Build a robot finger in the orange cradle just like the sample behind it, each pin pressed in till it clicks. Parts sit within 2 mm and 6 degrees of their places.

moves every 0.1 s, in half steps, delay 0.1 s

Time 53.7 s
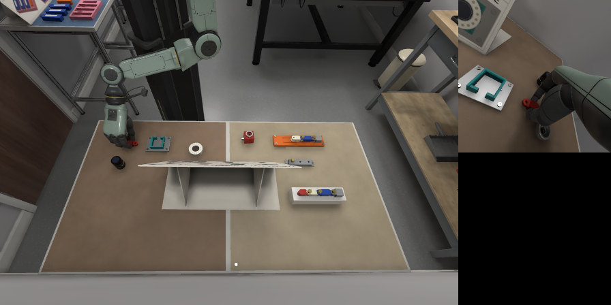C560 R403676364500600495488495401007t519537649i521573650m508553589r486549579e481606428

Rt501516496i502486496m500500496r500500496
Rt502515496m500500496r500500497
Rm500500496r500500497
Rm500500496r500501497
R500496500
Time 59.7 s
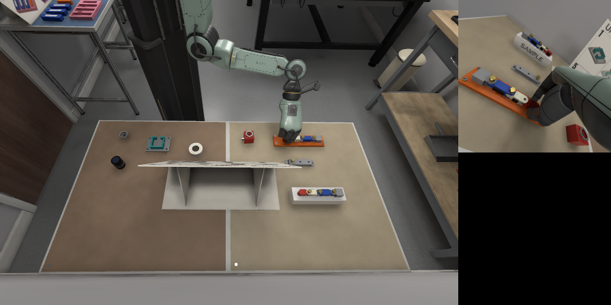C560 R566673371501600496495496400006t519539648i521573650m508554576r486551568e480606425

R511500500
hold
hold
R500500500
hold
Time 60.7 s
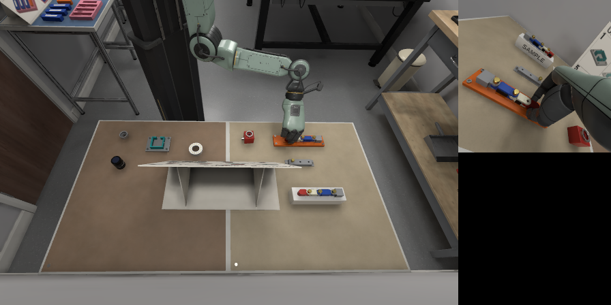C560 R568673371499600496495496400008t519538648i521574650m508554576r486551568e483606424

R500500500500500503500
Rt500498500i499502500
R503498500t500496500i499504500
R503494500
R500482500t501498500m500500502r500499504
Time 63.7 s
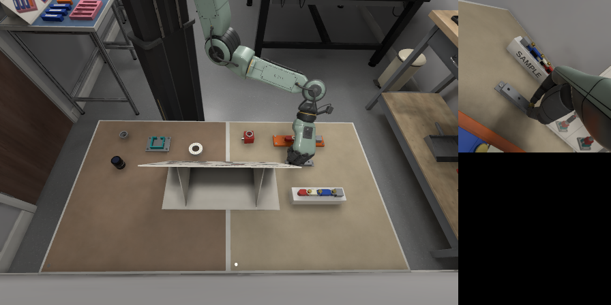C560 R568672345479598493503493400001t519541649i521570650m508553589r486549579e498603416

R500484500m500500496
R500472503i501491497m500500496r500500497
R501462507m500500496r500500497
R506464530i501492497m500500496r500500497
R511470556m500500496r500501497
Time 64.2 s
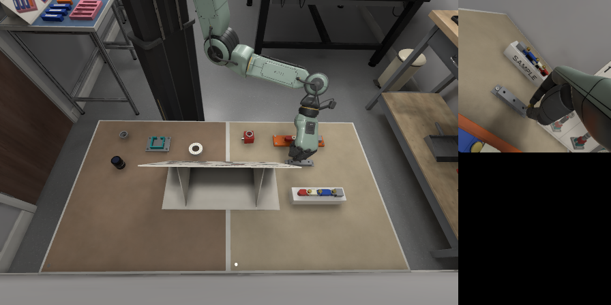C560 R568666346480598492503493400001t519540649i522567650m508553582r486549574e497603416

R513482573r500501497
R514492580m500500497r500501497
R513500576m500500497r500501497
R512504566
R508510547m500501498r500501498
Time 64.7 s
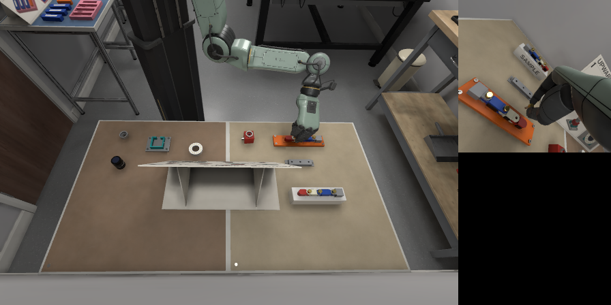C560 R571662366480598492503492400001t519540649i522567650m508553578r486550569e494604421

R505514528
R502510514
hold
R500500500
hold
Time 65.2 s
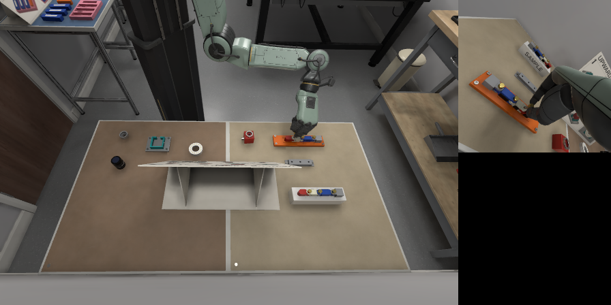C560 R572664371479598492503493400002t519540649i522567650m508554576r486551568e495604422

R499500499503500500500
R500500494510500499500
R500500492514500498500
R500500492510500499500
hold
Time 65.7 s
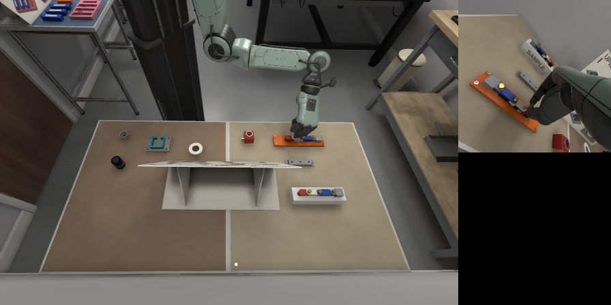C560 R572664370480598500503500400002t519540649i522567650m508554576r486551568e495604421

hold
hold
hold
R500502500
R500504500
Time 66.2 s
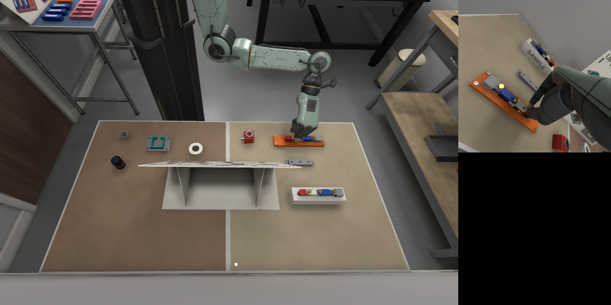C560 R572664370480598500503500400002t519540649i522567650m508554576r486551568e495604421

R500506500
R500506500
R500508500
R500508500
R500508500
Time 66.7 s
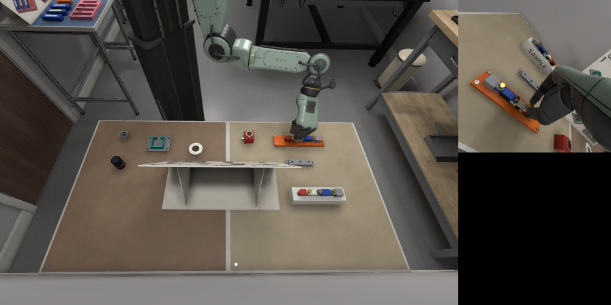C560 R572666370480598500503500400002t519540649i522567650m508554576r486551568e495604421

hold
hold
hold
Rt501504499i501497499
R500502500500500503500t499500500i500499500
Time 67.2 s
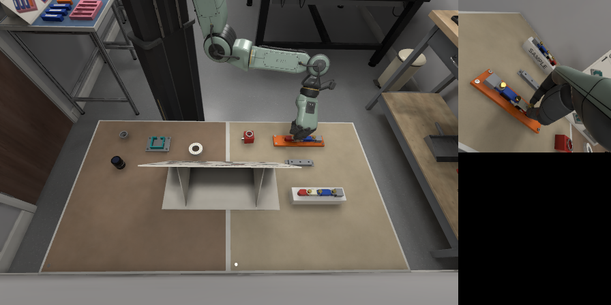C560 R572667370480598500503500400002t519540649i522567650m508554576r486551568e495604421

Rt500499500i500501500
R500500500500500503500t500499500
R500498500500500500500t501499500i500501500
R500494500500500497500t501499500i500501500
R498480504t500495500i499505500
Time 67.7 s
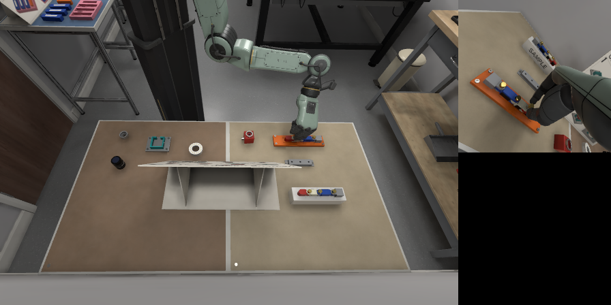C560 R572667370479598500503500400004t519538649i522569651m508554576r486551568e496604421

R498468510t500496500
R500476524t500498500i499505500m500500502r500499503
R500492535t500501500m500501505r500499506
R500506524t500502500m500499505r500499506
R500516508m500498509r500499507
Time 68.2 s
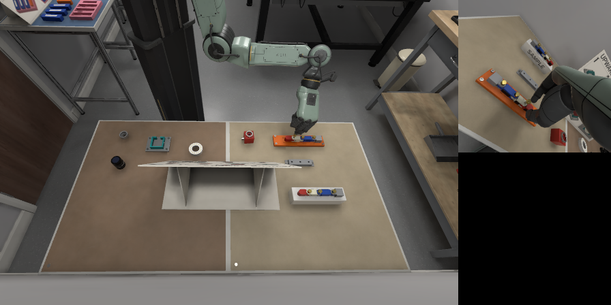C560 R572662376480598500503500400010t519535649i521575651m508554579r486550572e494604422

R500520500m500499507r500499506
R499522499m500501504
R499522499m500500503
R499520501i500501500m500500502
R499516501i500502500
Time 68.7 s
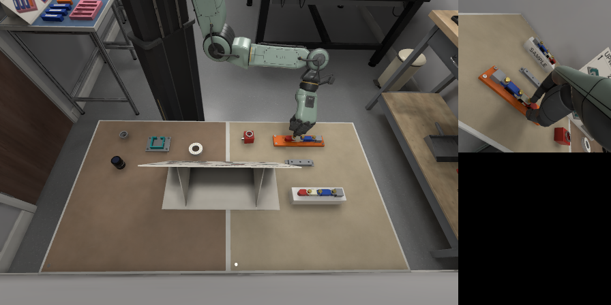C560 R572666376480598499503500400008t519536649i521574650m508553587r486549579e495604422

R499510501m500500501
R499498501503500500500
R499486501
R499484499
Rr500500501
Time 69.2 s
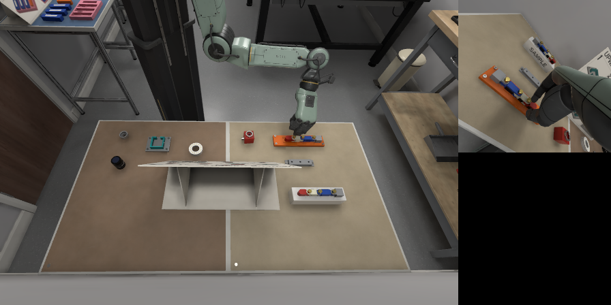C560 R572664376480598500502500400009t519536649i521576650m508553589r486549579e494604422

Ri500499500
Rm500500501
R501498499t500499500i499502500
R502482496t500495500i499506500
R500460492t500492500i499509500
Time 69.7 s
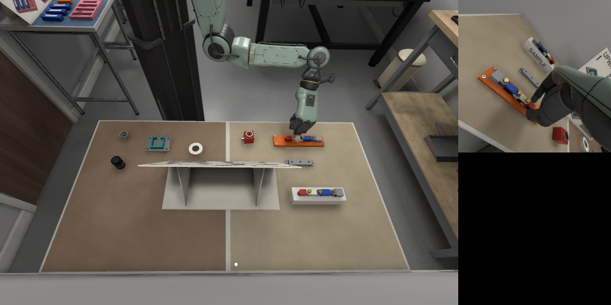C560 R572664376480598500502501400009t519536649i521576650m508553590r486549580e494604422

R498442483t500490500i499509500
R497432476
R498434474
R499442479
R499456484i500501500
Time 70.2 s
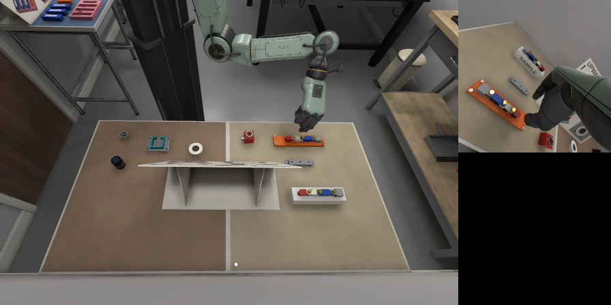C560 R572647371480598500503501400025t519526649i520586650m508553590r486549580e495604421

R499470490
R499486496
R500496497
hold
hold
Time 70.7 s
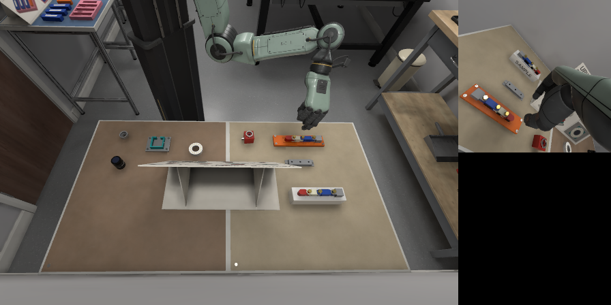C560 R572642369480598500502501400025t519525649i520587650m508553590r486549580e497604420

hold
hold
hold
hold
hold
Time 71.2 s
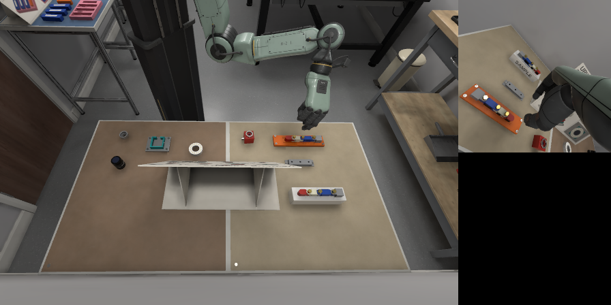C560 R572642369480598500502501400025t519525649i520587650m508553590r486549580e497604420

hold
hold
hold
hold
hold
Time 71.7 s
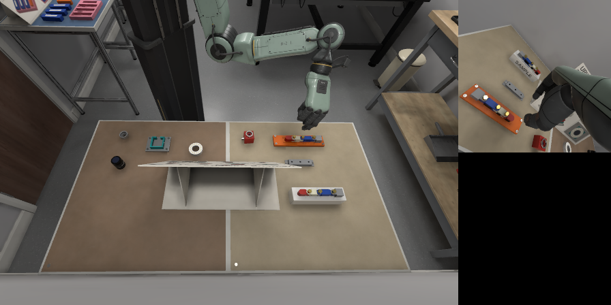C560 R572642369480598500502501400025t519525649i520587650m508553590r486549580e497604420

done
